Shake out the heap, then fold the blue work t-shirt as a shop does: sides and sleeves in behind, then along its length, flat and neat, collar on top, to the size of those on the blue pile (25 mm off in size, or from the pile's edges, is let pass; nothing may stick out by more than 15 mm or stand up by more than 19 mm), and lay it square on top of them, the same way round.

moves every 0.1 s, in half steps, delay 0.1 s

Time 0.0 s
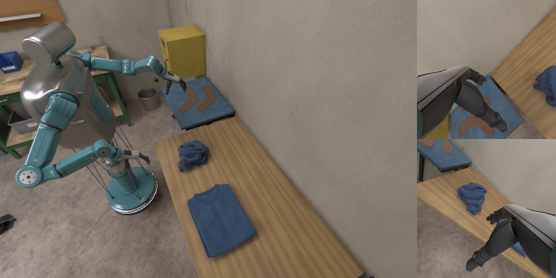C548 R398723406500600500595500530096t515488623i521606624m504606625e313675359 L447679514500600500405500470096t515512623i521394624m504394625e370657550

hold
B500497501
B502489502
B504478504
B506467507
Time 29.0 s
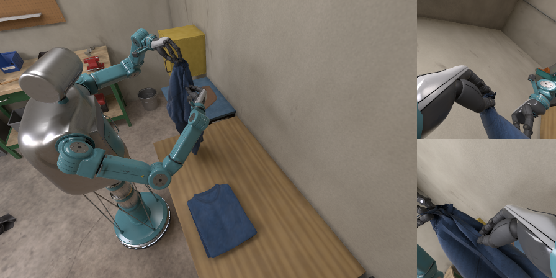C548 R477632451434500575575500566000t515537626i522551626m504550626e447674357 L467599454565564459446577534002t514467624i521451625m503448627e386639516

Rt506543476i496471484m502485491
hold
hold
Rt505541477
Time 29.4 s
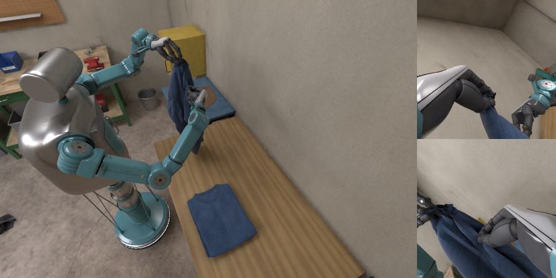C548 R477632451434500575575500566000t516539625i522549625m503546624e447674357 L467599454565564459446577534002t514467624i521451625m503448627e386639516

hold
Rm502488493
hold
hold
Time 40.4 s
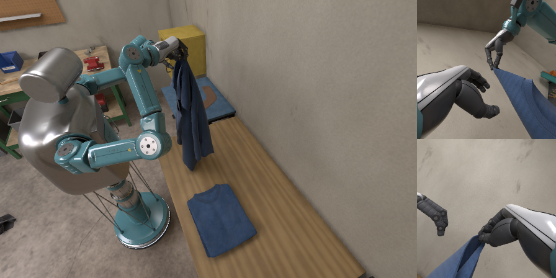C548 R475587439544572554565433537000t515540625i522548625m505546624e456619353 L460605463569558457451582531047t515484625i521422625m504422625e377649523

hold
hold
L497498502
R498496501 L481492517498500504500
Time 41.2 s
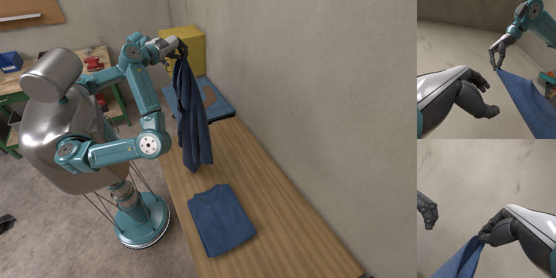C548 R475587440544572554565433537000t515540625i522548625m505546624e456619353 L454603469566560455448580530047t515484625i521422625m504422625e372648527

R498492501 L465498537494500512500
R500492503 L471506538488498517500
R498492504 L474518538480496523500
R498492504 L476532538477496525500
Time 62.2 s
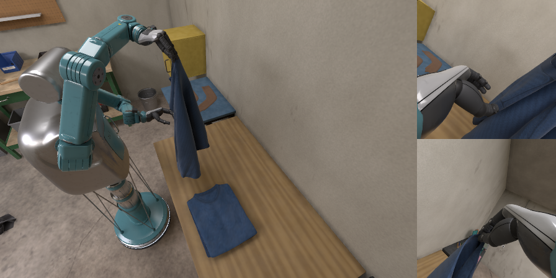C548 R469581424561572467548433443000t516540625i522549625m505545624e408572385 L447679448586519453453500412040t515480625i521426626m504426626e357694505

hold
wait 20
L507506490498492497500
L513510480497486492500
L517510477495482491500
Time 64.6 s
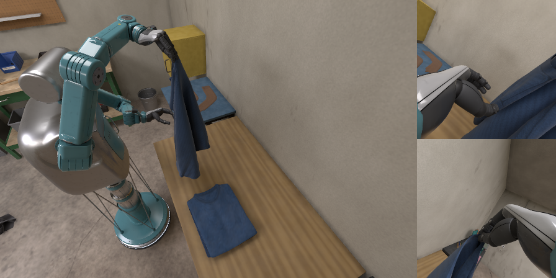C548 R469581424561572467548433443000t516540625i522549625m505545624e408572385 L448679447588518455454500411040t515480625i521426626m504426626e358695503

L519508478496482488500
L518508481496482488500
L519508483495484491500
L521508484497486492500
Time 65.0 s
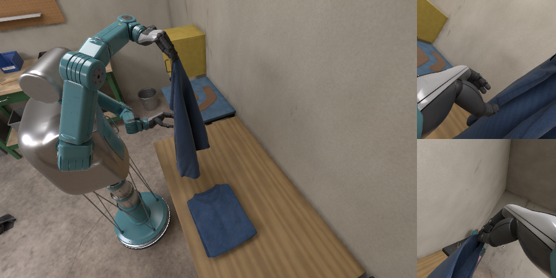C548 R469581424561572467548433443000t516540625i522549625m505545624e408572385 L452681443594509466466501406040t515480625i521426626m504426626e361700491

L522506486497486492500
L523504490498488494500
L524504492498490494500
L526504495499490496500
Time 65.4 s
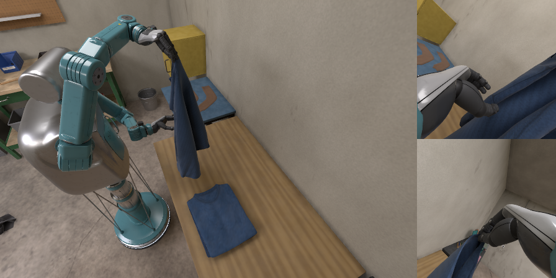C548 R469581424561572467548433443000t516540625i522549625m505545624e408572385 L457682440597503476476500403040t515480625i521426626m504426626e366702481

L528504496499490496500
L518502497
L506500498
L498500501500500500500
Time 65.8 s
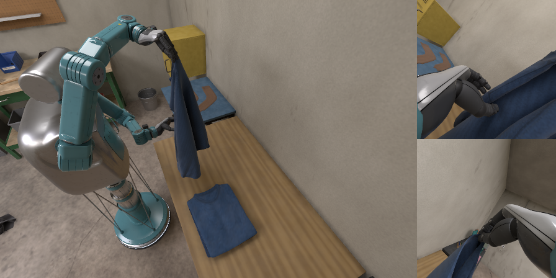C548 R470581424561572467548433443000t516540625i522549625m505545624e408572385 L462682440598500482482500402040t515480625i521426626m504426626e368701477

L498500501
L500500500
hold
hold
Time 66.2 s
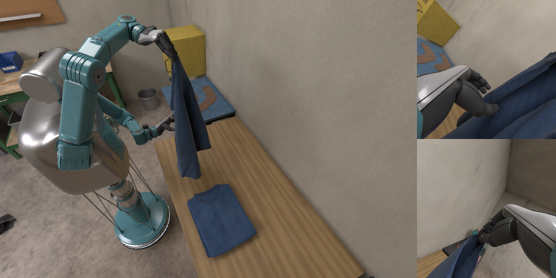C548 R469581424561572467548433443000t516540625i522549625m505545624e408572385 L462682440598500482482500402040t515480625i521426626m504426626e368701477

Lt500496500i500504500m500504500
Lt500494500i500506500m500505500
Li500506500m500506500
Lt500495500i500506500m500506500
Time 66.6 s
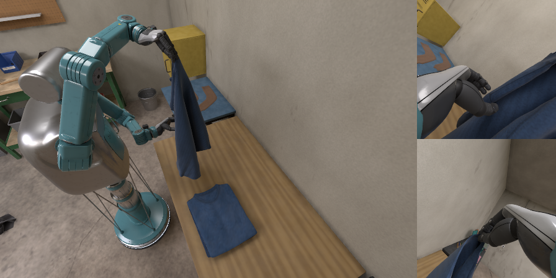C548 R469581424561572467548433443000t516540625i522549625m505545624e408572385 L462682440598500482482500402033t515477625i521429626m504429626e368701477

Lt500495500i500506500m500506500
Li500506500m500506500
Lt500495500i500506500m500506500
Lt500495500i500506500m500506500
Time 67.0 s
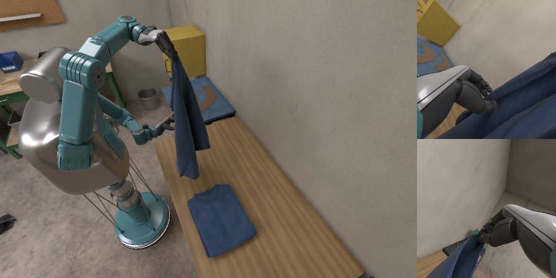C548 R469581424561572467548433443000t516540625i522549625m505545624e408572385 L462682440598500482482500402019t515471625i521437626m504437626e368701477

Lt500495500i500506500m500506500
Lt500495500i500507500m500506500
Lt500495500i500507500m500506500
Lt500495499i500507499m500506499
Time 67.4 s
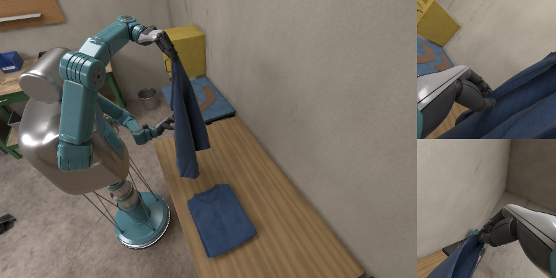C548 R469581424561572467548433443000t516540625i522549625m505545624e408572385 L462682440598500482482500402007t516466625i521444626m504444626e368701477

Lt500495500i500508498m500506499
Lt499495500m500506500
Lt500494500
Lt501487496i499509497m500504498
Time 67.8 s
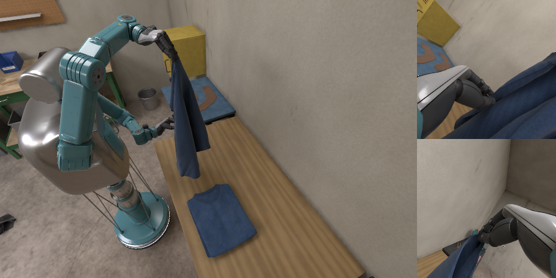C548 R469581424561572467548433443000t516540625i522549625m505545624e408572385 L462682440598500482482500402000t515464625i522449626m504450626e368701477

Lt503471488i497519491m501509494
Lt505459478i496527485m501514491
Lt506457476i495529484
hold
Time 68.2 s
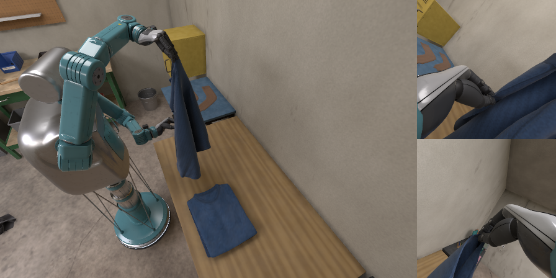C548 R469581424561572467548433443000t516540625i522549625m505545624e408572385 L462682440598500482482500402000t514463625i522452625m505452625e368701478

Li496526485m500514492
hold
hold
Lt508458477
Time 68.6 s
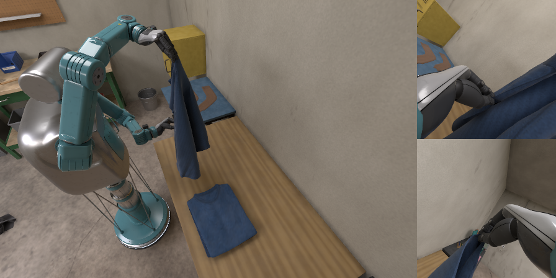C548 R469581424561572467548433443000t516540625i522549625m505545624e408572385 L462682440598500482482500402000t513462625i521454624m505452625e368701478

hold
hold
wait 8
R505500491500494500500 L496490521500514500500e493492546
R511500484498488501500 L493478540501528502500e481482590
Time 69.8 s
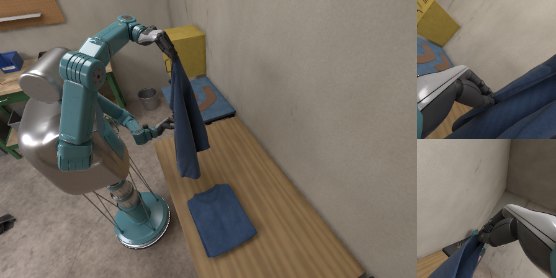C548 R470581424561572467548433443000t516540625i522549625m505545624e408571383 L462682440598500481481500402000t513462625i521454624m505452625e368701481

R512500483497486502500e519490455 L489472549501536502500
R513500485497484502500e523492455 L490470546500536500500
R514502482498484501500e519492455 L493470546500536500500
R514502482498484501500 L491470545501536502500
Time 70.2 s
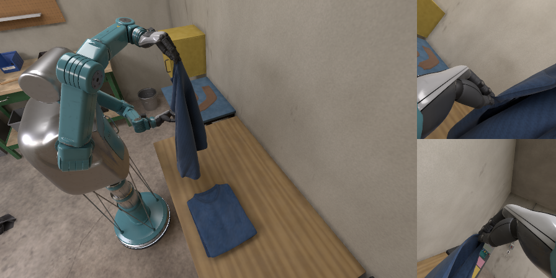C548 R473582421564572473555433450000t516540625i522549625m505545624e412569374 L460676449590501457457500410000t512462625i521454624m505452625e362694503

R512504483497484500500 L491470545501534502500
R512504486496484501500 L493468543500534500500
R512504486497484502500 L494468545500536500500
R513506485497486502500 L495468542501536502500
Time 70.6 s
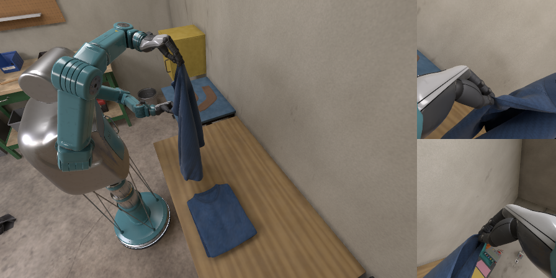C548 R475582418566572478560432458000t516540625i522549625m505545624e413568367 L458671456579502438438500421000t512462625i521454624m505452626e356684516

R512506486498486501500 L495466542501536502500e472420562
R512506486498484501500e518504458 L495466539503536500500e478410557
R512506486497484502500e523508457 L496466541501536502500e481410547
R513508487497484502500e524510459 L496466541501534502500e483424533
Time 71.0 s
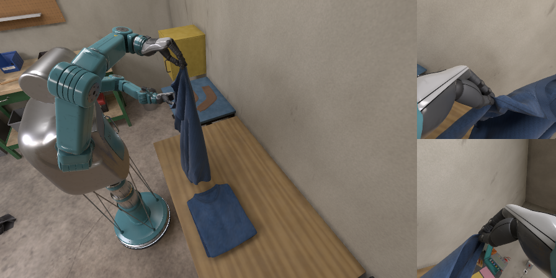C548 R478584415568572485565432467000t516540625i522549625m505545624e417569357 L456663465557503418418501443000t512462625i521454624m505452626e349663532

R511508489498484501500 L495466539506530501500
R510508490498484501500 L494464535511524501500
R510508490496486501500 L494462532521514501500
R510508490496486501500 L493462530532504498500
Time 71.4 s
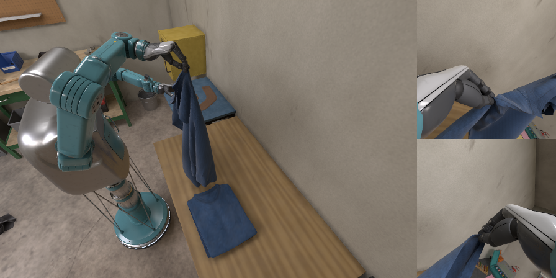C548 R480585413568572491569432475000t516540625i522549625m505545624e420570350 L454657472541506409409502459000t512462625i521454624m505451626e347653535

R510510490498484501500 L492464529536500498500
R510510490498484501500e519518463 L492462529536498498500
R510510490497486502500e524522466 L492460529536498498500
R511510491497486502500e523522467 L494460528536498498500
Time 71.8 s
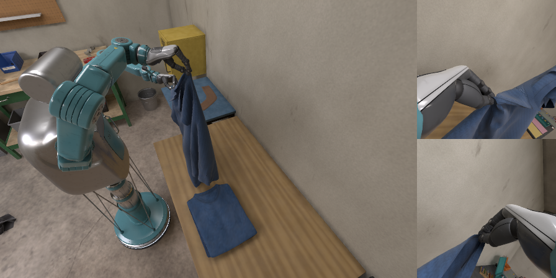C548 R483588411568573498572432485000t515540625i522549625m505545624e424574342 L453649479540530414409514462000t512461625i521454624m505451626e344628538

R510510493498486501500e520522467 L494460528536498498500
R508512491498486501500e521524469 L494458528536498498500
R508512491497486500500e521524469 L495458526536498498500e484424479
R510512493497486500500e520524470 L494458525536498498500e483430478
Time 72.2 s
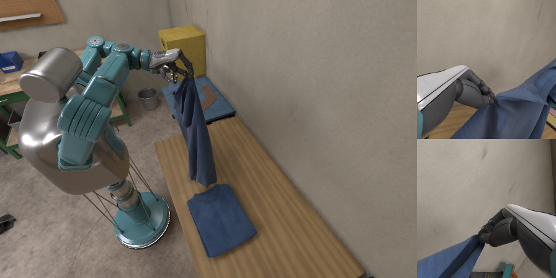C548 R484590409568574503574433492000t515540625i522549625m505545624e427578337 L451642485542547423409523465000t512461625i521454624m505451626e342615535

R511512494498484501500 L494458525536496498500e482434473
R508512494498486501500 L495458524534496499500e482436471
R506512495498488501500 L496466518530494500500e486446473
R503510498497490500500 L494472512523490500500e486454475
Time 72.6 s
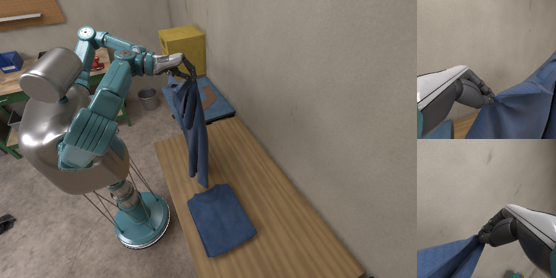C548 R487593408567574510574433502000t515540625i522548625m505545624e431583329 L450633491545566440411534471000t512461625i521454624m505451626e337598529

R504508499497492500500 L495478509519488498500e485468481
R504508499498492501500 L497474512522486499500e487474483
R504512499498488501500 L497466515526484498500e487484490
R506514498498486501500 L497460515528480496500e488494497
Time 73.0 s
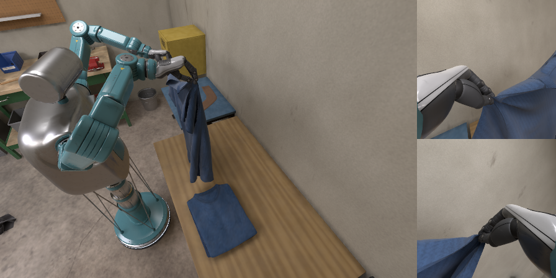C548 R487595408566574513574433508000t515540625i522548625m505545624e432586326 L449628494550574456414540469000t512461625i521454624m505451626e334593525

R504516499498486501500 L497460512529480495500e493498500
R504516502497488502500 L499460511530480497500e500496497
R504516505497488500500 L499460511529480498500e505492494
R504518505497486500500 L499462508529480498500e508488491
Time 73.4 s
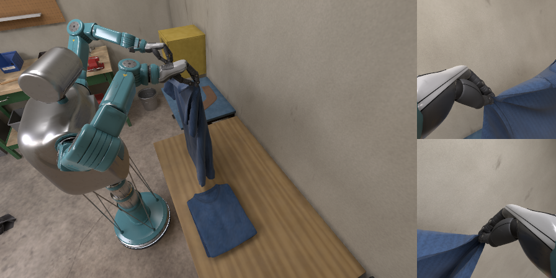C548 R488598408564575517574434515000t515540625i522548625m505545624e433588323 L449621497557579477419548466000t512461625i521454624m505451626e333592525

R504516505498486501500 L499462506530482497500e511484489
R504516505498488501500 L499462506532482498500e516484488
R502516506498488501500 L500462507529480498500e519484485
R503518508498486501500 L500462507529480498500e521484484
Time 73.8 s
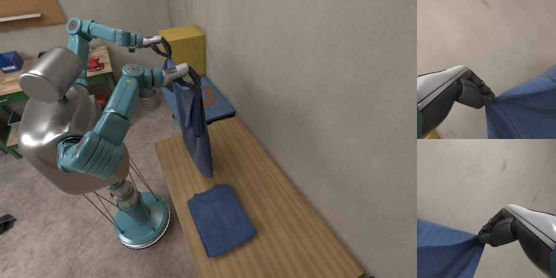C548 R489601409562576522572435523000t515540625i522548625m505545624e434591320 L449613500559581502424557467000t512461625i521454624m505451626e336590523

R502516509497486500500 L501462504530480497500e523484485
R502512506497490500500 L501472502522486499500e519488488
L501488502
hold
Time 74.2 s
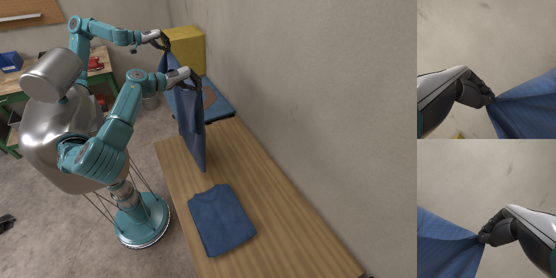C548 R489605411559576526570435531000t515540625i522548625m505546624e435594319 L449605502559577525430564469000t512461625i521454624m505451626e340587520

R498498501
hold
hold
hold
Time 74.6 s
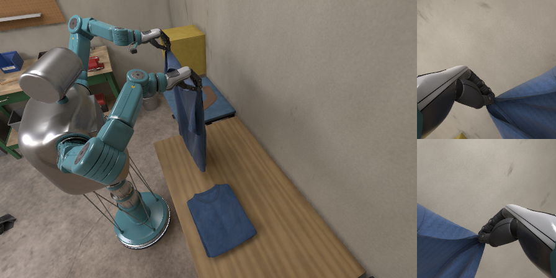C548 R489605411559576526570435531000t515540625i522548625m505546624e435594318 L449605502559577526430564469000t512461625i521454624m505451626e340587520

hold
hold
hold
L500500500502500499500
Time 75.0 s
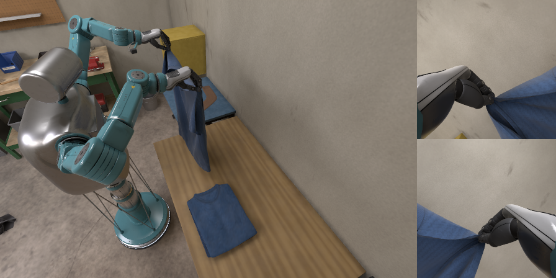C548 R489605411559576526570435531000t515540625i522548625m505546624e435594318 L449605502559577526430564469000t512461625i521454624m505451626e340587520

hold
hold
hold
hold
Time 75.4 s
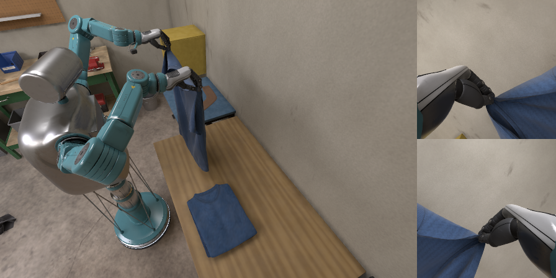C548 R489605411559576526570435531000t515540625i522548625m505546624e435594318 L449605502559576526430565469000t512461625i521454624m505451626e340587520

hold
hold
hold
hold
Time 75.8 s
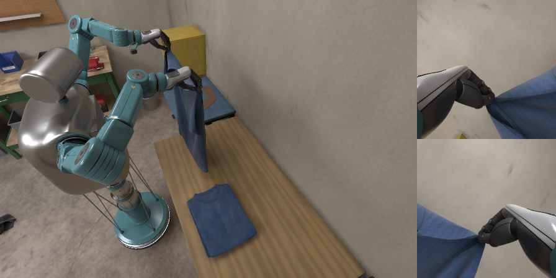C548 R489605411559576526570435531000t515540625i522548625m505546624e435594318 L449605502559576526430565469000t512461625i521454624m505451626e340587520

hold
hold
hold
hold
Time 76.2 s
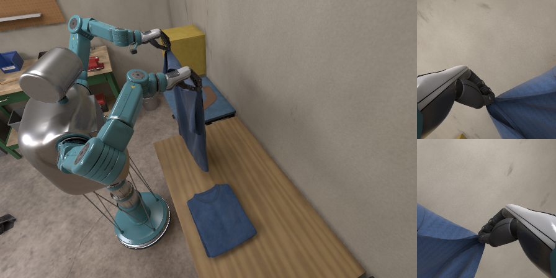C548 R489605411559576526570435531000t515540625i522548625m505546624e435594318 L449605502559576526430565469000t512461625i521454624m505451626e340587520

hold
hold
hold
hold
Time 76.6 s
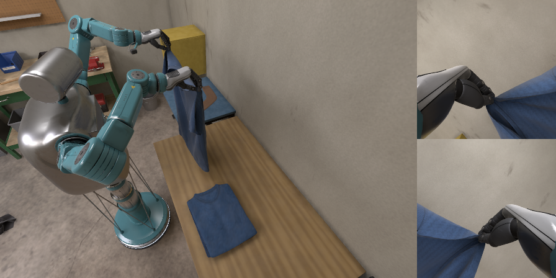C548 R489605411559576526570435531000t515540625i522548625m505546624e435594318 L449605502559576526430565469000t512461625i521454624m505451626e340587520

hold
hold
hold
hold
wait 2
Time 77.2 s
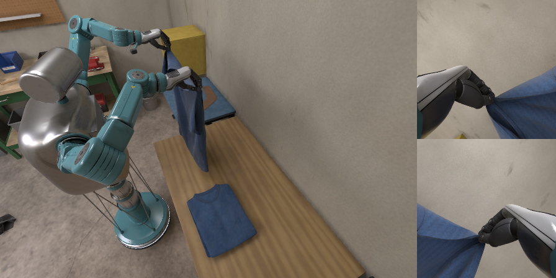C548 R489605411559576526570435531000t515540625i522548625m505546624e435594318 L449605502559576526430565469000t512461625i521454624m505451626e340587520

hold
hold
hold
hold
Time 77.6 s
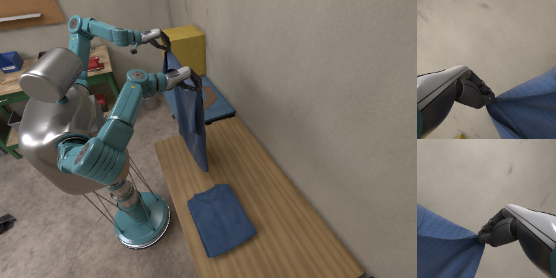C548 R489605411559576526570435531000t515540625i522548625m505546624e435594318 L449605502559576526430565469000t512461625i521454624m505451626e340587520

hold
hold
hold
hold
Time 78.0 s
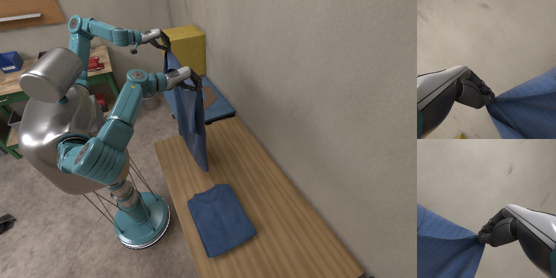C548 R489605411559576526570435531000t515540625i522548625m505546624e435594318 L449605502559576526430565469000t512461625i521454624m505451626e340587520

R499488498502500499500 L497488500502500499500
R492430496506500485500 L491428495506500485500e500512510
R484376492510500474500 L484374492510500474500e501514512
R485400494508500481500 L484402495508498481500e502506506
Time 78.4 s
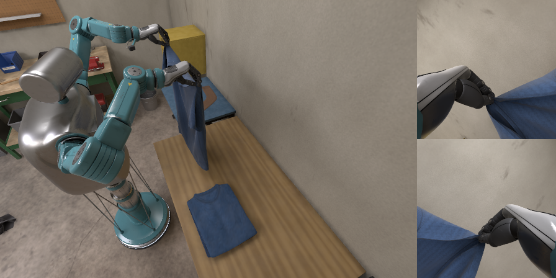C548 R489595411564571528565430529000t515540625i522548625m505546624e434593318 L449595502564571528435570471000t512461625i521454624m505451626e340587521

R494476499502500496500 L494476499502500496500e506506505
R520590510490500523500 L522590509490500523500
R541682517480500546500e536530518 L542682518481500545500
R537668515482500542500e532528518 L536670518482500542500
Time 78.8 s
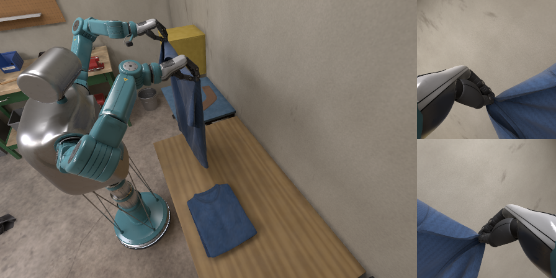C548 R489599411560576526569435530000t515540625i522548625m505546624e433592319 L449599502560576526431565469000t512461625i521454624m505451626e342590523

R515580506 L515580506
R482444493505500486500 L484442492506500488500
R458318482519500455500e463468481 L459318479521500456500e458466485
R460312481520500454500e461466482 L458312482520500454500e457466483
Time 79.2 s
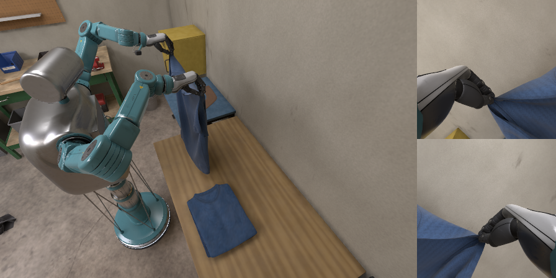C548 R490599412560575526569434530000t515540625i522548625m505546624e434593319 L450599502560575527431566470000t512461625i521454624m505451626e344591523

R480404490512500476500e480482490 L477404490509500475500
R516550508496500511500e510508503 L516550508494500512500
R543682520479500544500e536530518 L544682521481500545500
R539688518478500547500e539534521 L540688519480500546500
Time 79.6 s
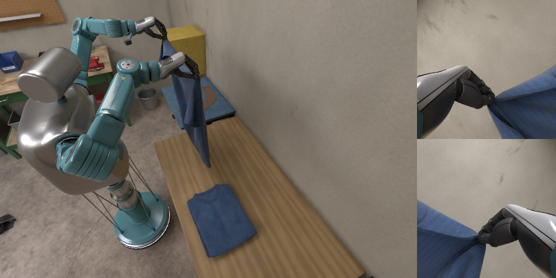C548 R490603412557578525571437531000t515540625i522548625m505546624e435593320 L450604503557578525428562469000t512460625i521454624m505451626e344592524

R516596508e520518513 L518596507490500523500
R485448494506500488500e490490493 L484448492506500488500
R460318481520500454500e463468478 L457318480520500457500
R460312481520500454500e463468481 L458310482520500454500
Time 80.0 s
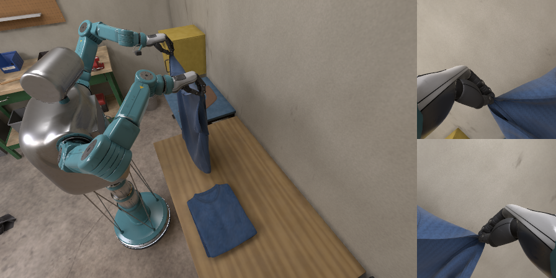C548 R491606412556579525572439532000t515540625i522548625m505546624e436595321 L451606503556579525427561468000t512460625i521454624m505451626e346594524

R479404489510500477500 L478404491510500474500
R516550508494500512500 L516552508496500511500
R544682521480500543500e536530518 L544682521481500545500e539530515
R539688518480500546500e536530520 L542688518480500546500e543530513
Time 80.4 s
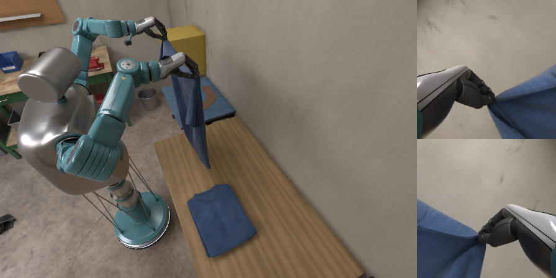C548 R491604412557578525571437531000t515540625i522548625m505546624e435593320 L450604503557578525429563469000t512460625i521454624m505451626e344592524

R515596506 L518596507488498524500
R490492493502500496500 L489492496500500497500
R473430485509500478500 L470430490510500477500
R477428487510500477500 L472428494510500477500
